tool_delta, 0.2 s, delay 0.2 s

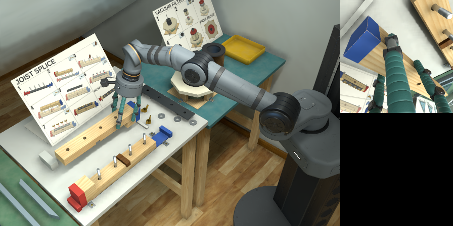R -195 1003 1029, -24 97 -10, 74 11 -67, 77. Base. Camera 1107, -1 69 73, 100 1 0

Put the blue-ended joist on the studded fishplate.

R519547471489498502489 B500500500
